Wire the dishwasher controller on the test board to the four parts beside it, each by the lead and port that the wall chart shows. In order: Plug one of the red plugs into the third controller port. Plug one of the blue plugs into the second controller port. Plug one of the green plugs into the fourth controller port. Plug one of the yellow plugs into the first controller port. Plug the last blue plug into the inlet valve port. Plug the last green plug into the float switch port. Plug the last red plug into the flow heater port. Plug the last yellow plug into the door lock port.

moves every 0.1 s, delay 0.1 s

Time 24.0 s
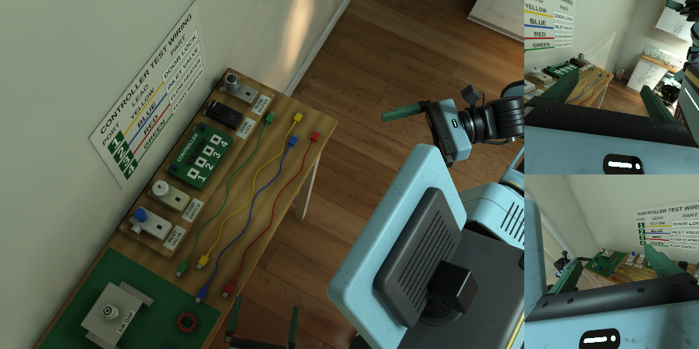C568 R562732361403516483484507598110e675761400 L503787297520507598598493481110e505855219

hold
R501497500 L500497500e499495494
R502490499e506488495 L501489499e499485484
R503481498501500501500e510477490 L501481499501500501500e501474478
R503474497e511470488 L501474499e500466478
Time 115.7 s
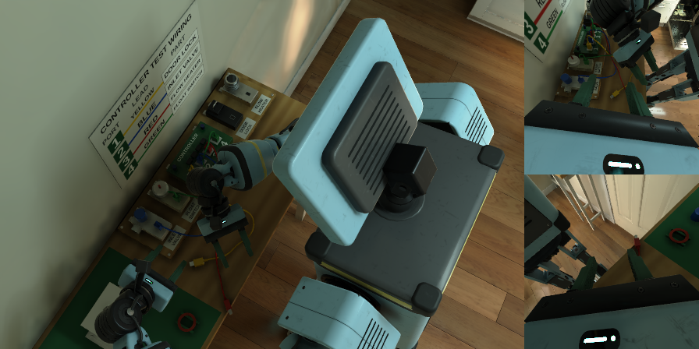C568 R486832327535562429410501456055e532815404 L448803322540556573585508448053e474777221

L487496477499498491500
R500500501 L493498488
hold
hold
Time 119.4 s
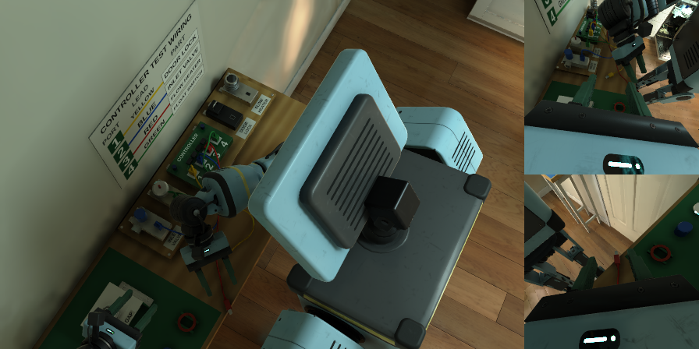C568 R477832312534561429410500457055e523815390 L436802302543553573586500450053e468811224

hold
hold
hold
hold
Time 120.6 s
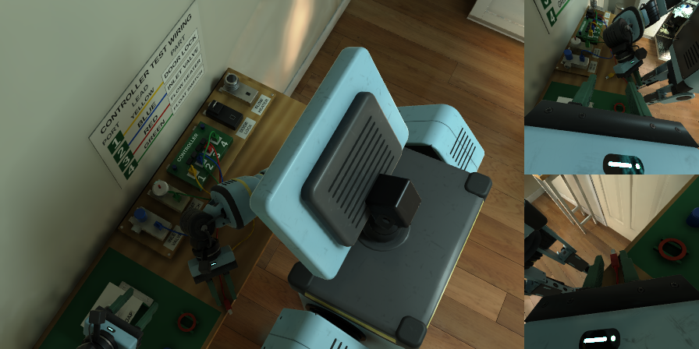C568 R479849305531561427408500461030e528821386 L436802302543553573586500450053e468811224

R501516499
R500508500
R500503501
hold
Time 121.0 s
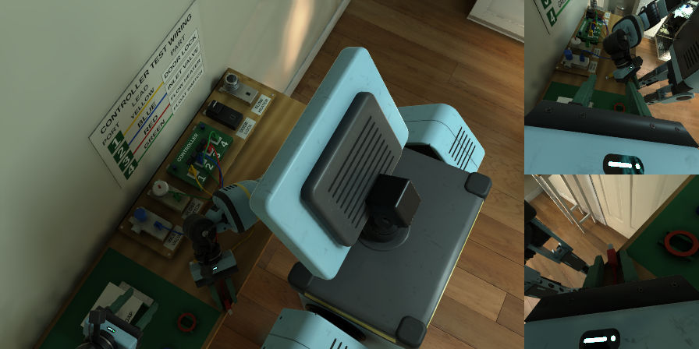C568 R479853305531561427408500461030e529822385 L436802302543553573586500450053e468811224

R500500500500500500470
hold
hold
hold
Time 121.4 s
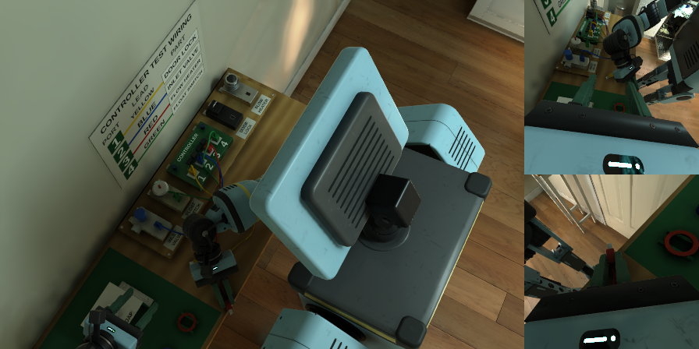C568 R479853305531561427408500461013e529822385 L436802302543553573586500450053e468811224

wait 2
R499487503
R499473508
R501461517
R505455526e500494523
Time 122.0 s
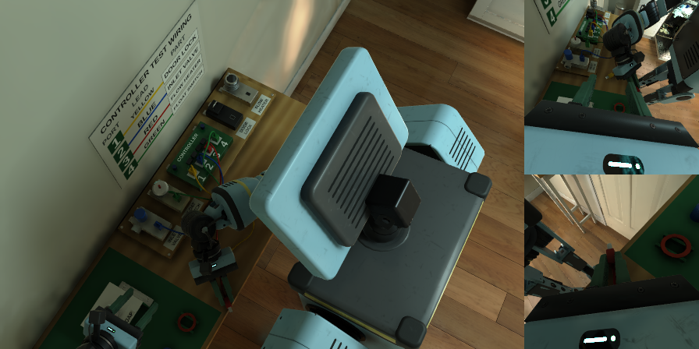C568 R479846307530561427408500461013e528820390 L436802302543553573586500450053e468811224

R509453536e504495529
R514456542e507494533
R516461547e510493535
R517465549500499500500
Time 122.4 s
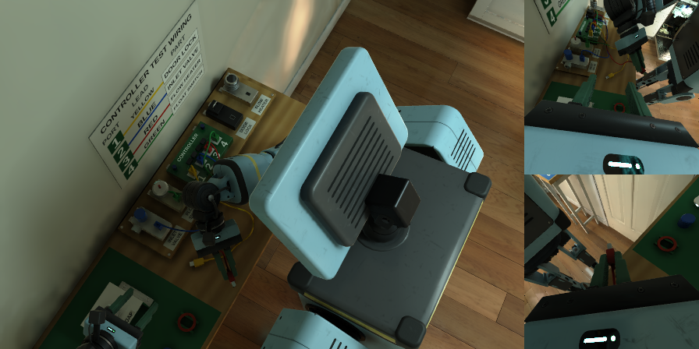C568 R483826323530562427408500462013e531818404 L436802302543553573586500450053e468811224

R518472552504499505500e514487542
R517478555508498512500e517478551
R516486555511497517500e521477549
R515492555513496520500e525479545
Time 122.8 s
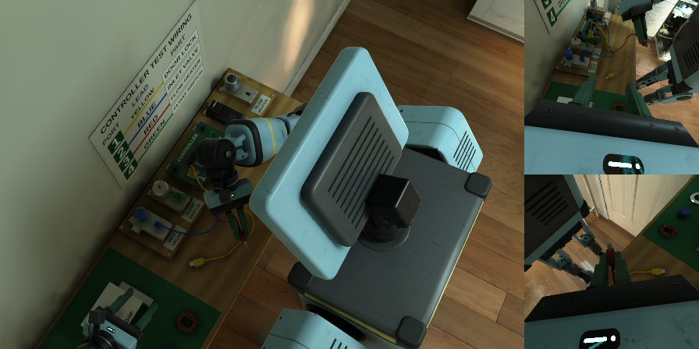C568 R490815346522571433409491460013e538810423 L436802302543553573586500450053e469811224

R514498555516495521500e529474546
R513501555518495521500e532473542
R512502554520494522500
R511504554521493521500
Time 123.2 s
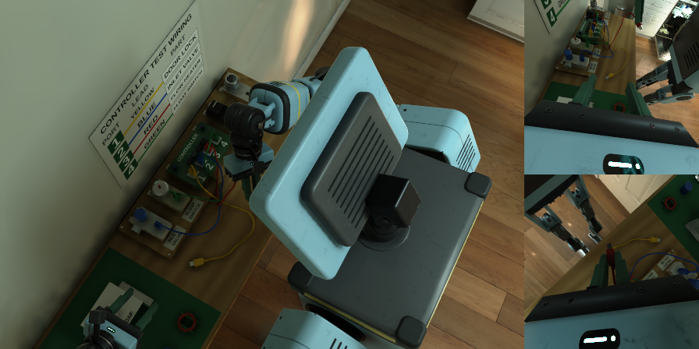C568 R497815373497590457419473448013e552800441 L436802302543553573586500450053e468811224

R510504554521493519500
R509503555522493518500
R509503557523493517500
R509504558522493515500
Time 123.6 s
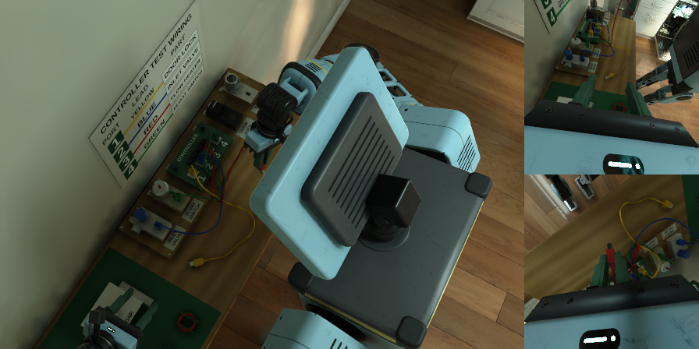C568 R500816393477596482432471433013e570794450 L436802302543553573586500450053e469811224

R508504557519494512500
R506503552516496510500
R505502541512498507500
R503501529507498504500
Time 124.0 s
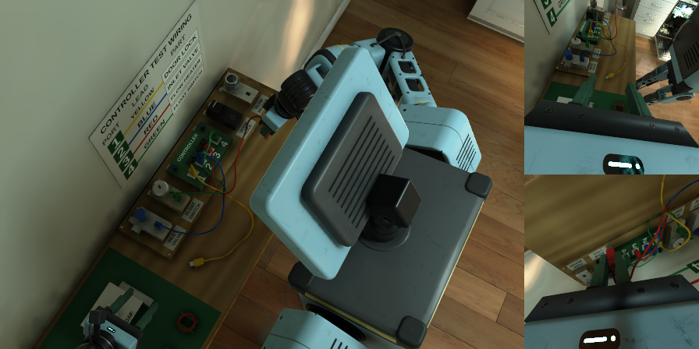C568 R503818417461592505442480421013e589788454 L436802302543553573586500450053e469811224

R501501516503499502500
hold
R500500500
hold
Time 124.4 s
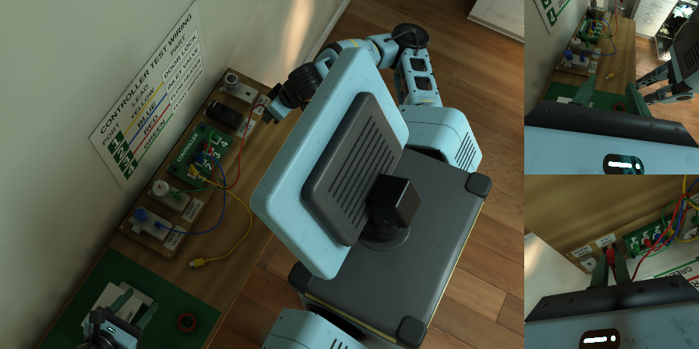C568 R504818422459591508443482420013e592787455 L436802302543553573586500450053e469811224

R500500502501500500500
R502500512503500501500
R503501524505499502500
R503503534509498504500
R502506538512497506500
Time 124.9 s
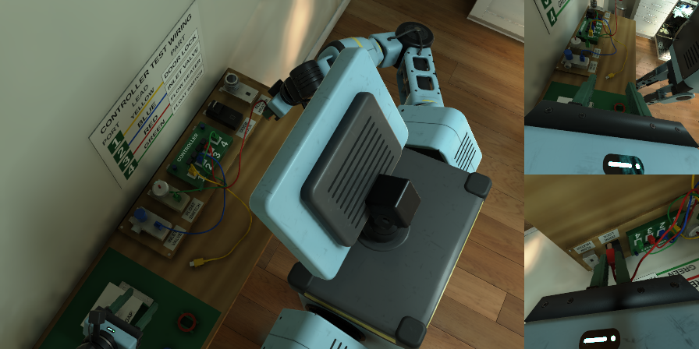C568 R505818429457589513444485418013e599784455 L436802302543553573586500450053e468811224

R499511538513497506500
R497516535513498506500
R494523530511498505500
R490527525508498503500
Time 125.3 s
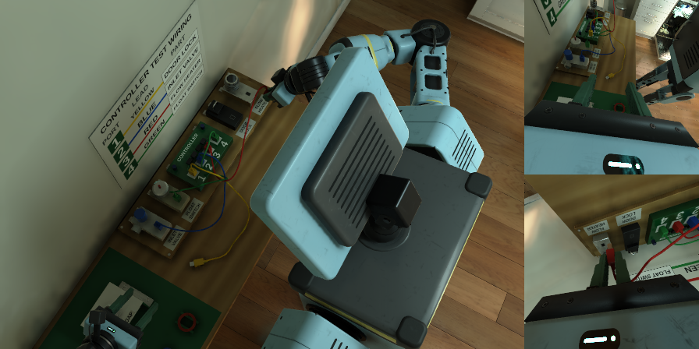C568 R503825446448581528449497414013e606783454 L436802302543553573586500450053e468811224

R485526523
R480521521
R478513517501501500500
R480504512
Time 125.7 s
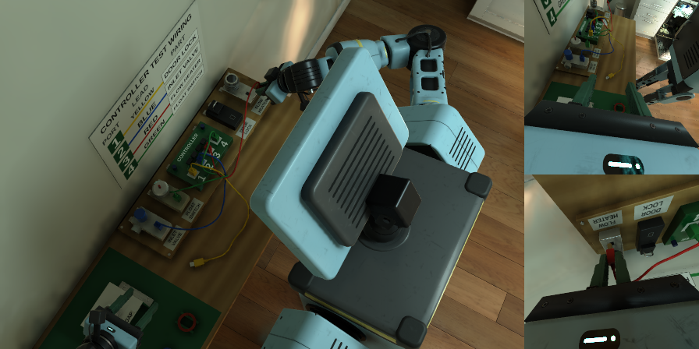C568 R496834455447579531449500414013e601789453 L436802302543553573586500450053e468811224

R489500506500500501500
hold
hold
R500500500
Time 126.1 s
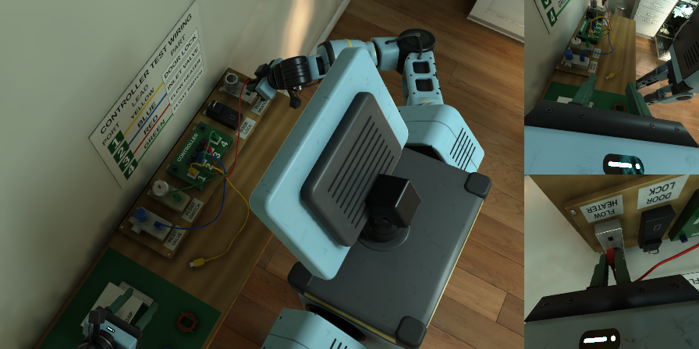C568 R493834457447579531450500414013e599790453 L436802302543553573586500450053e468811224

hold
R498502500
R497504500
R496505500
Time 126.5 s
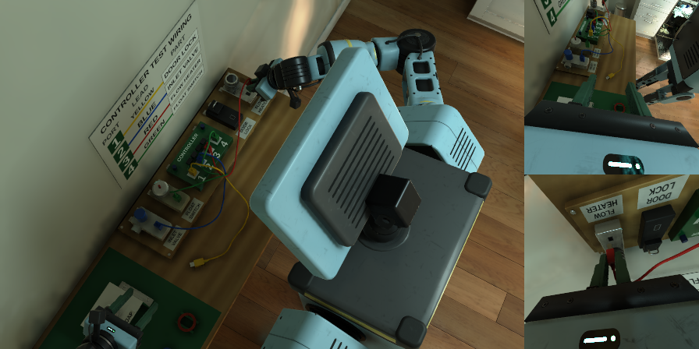C568 R492835457447579531450500414013e598790453 L436802302543553573586500450053e468811224

R497506501
R498506500
R500506500
R500507500
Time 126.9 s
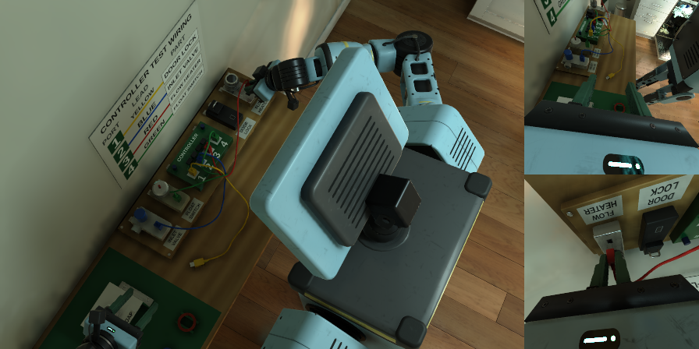C568 R491837457447579531450500414013e597792453 L436802302543553573586500450053e468811224

R500507500
R500506500
R501506500
hold
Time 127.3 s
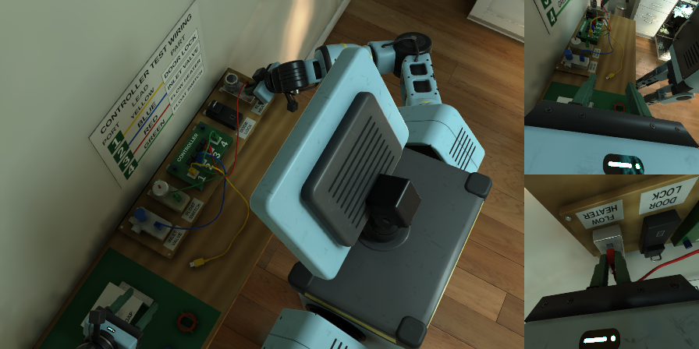C568 R491840457446578531450499414013e597793452 L436802302543553573586500450053e468811224

hold
hold
R501509500
R501514500
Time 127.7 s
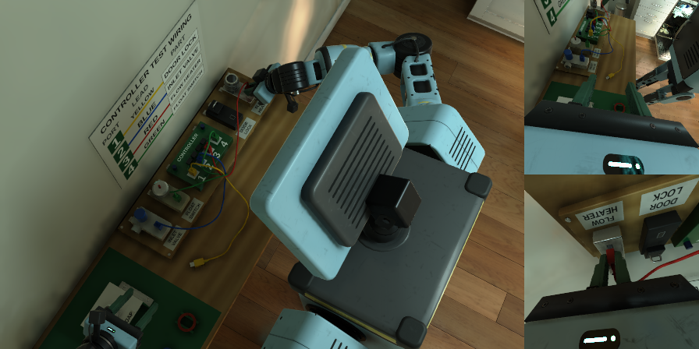C568 R491841457446578531450499414013e597793452 L436802302543553573586500450053e469811224

R502514500
R502515500
hold
hold
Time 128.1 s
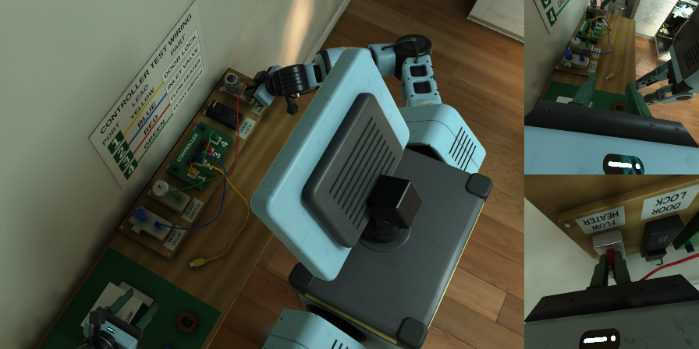C568 R491842457445577532450500414013e597794452 L436803301543553573586500450053e469811224

hold
R502507500
R502503500
R502501500
R502500500
hold
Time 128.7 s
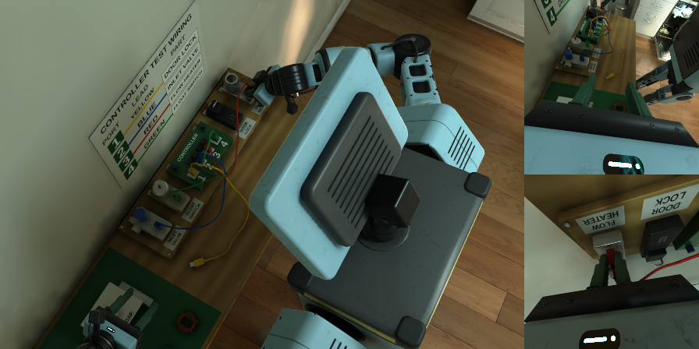C568 R491842457446578531450499414013e597793452 L436803302543553573586500450053e468811224

R502499500
hold
hold
R502500500500500499513
R502500500500500499521
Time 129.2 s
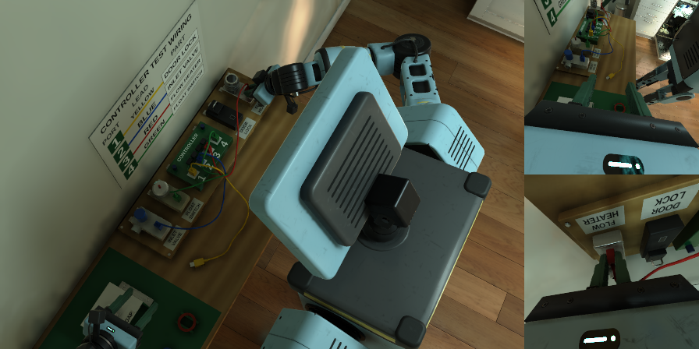C568 R491842457446578531450499414014e597793452 L436802302543553573586500450053e468811224

R501500500
hold
hold
R501498499
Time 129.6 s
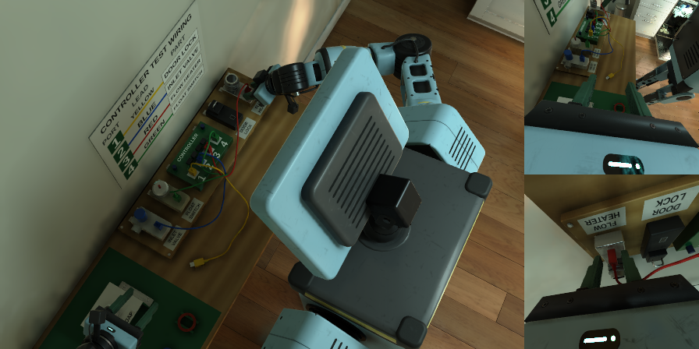C568 R491842457447579531450500414034e597793452 L436802302543553573586500450053e468811224

R508487495
R515473490
R521460484
R523453479498502501504
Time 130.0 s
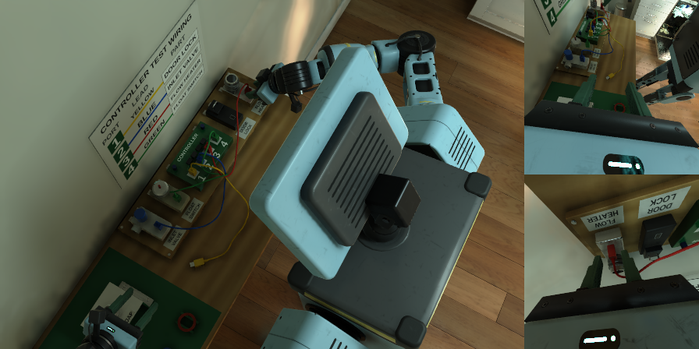C568 R497831453447579531450500414034e602788453 L436802302543553573586500450053e468811224

R515455470492506503500
R504462461486510506504
R490475454481513508500
R479487451478516509500
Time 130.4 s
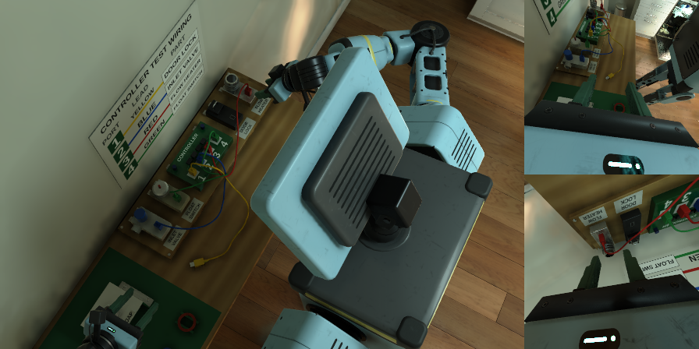C568 R500815437444579524439480423041e601785454 L436802302543553573586500450053e468811224

R474495451476517509500
R473498454475517508505
R475499455473518507500e464524491
R476499456472518507503
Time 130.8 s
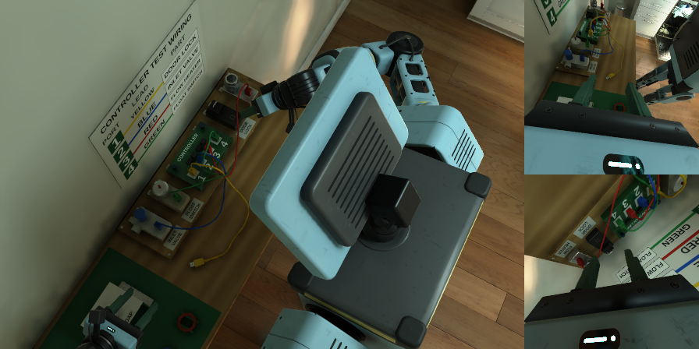C568 R489814417438578510428448454046e584796452 L436802302543553573586500450053e468811224

R476499458472518506500
R477501458471518504500
R479502457470518503500
R481503456470518502505
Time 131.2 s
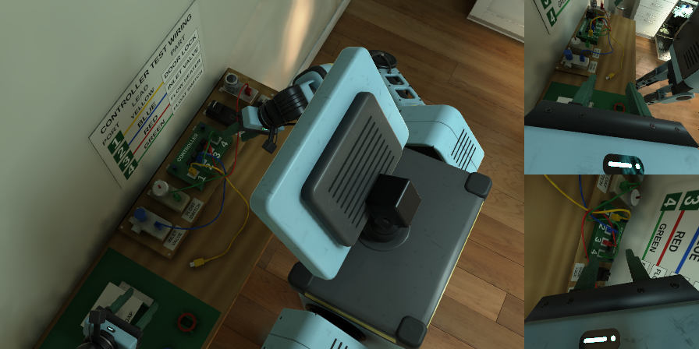C568 R480814401434575496425434495049e571808444 L436802302543553573586500450053e468811224

R483505456470517500500
R485506455470517499500
R486508455470516498500
R487509454470515497500e487533459
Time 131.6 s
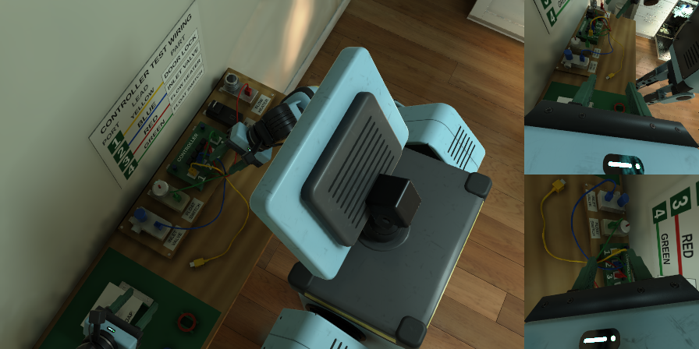C568 R473816382431570480430443542054e562821430 L436802302543553573586500450053e468811224

R487510452471514495500
R488512450472513494500
R488516448473512494500
R489521449476511494500
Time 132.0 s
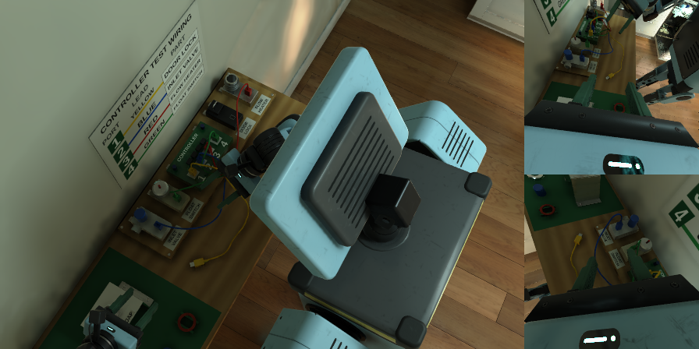C568 R467820361431563465439474575054e558834411 L436802302543553573586500450053e468811224

R491525452481509495500
R493527456485506496500
R496525466492503498500
R498519477
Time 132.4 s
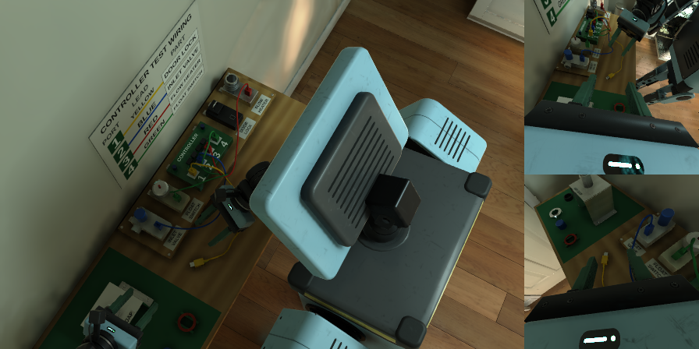C568 R463831341431558457447500585054e560841394 L436802302543553573586500450053e468811224

R499510489
hold
R500500500
hold
R499501500500500500490
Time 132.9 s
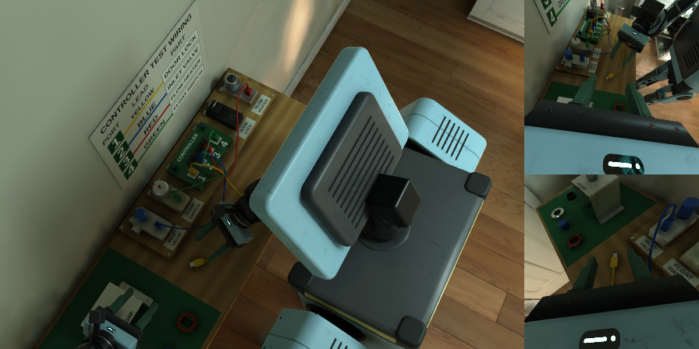C568 R463835337430557457447500585054e561842392 L436802302543553573586500450053e468811224

R496508498500501500500
R493516496500503500491
R491523494500504500500
R491525494500504500500
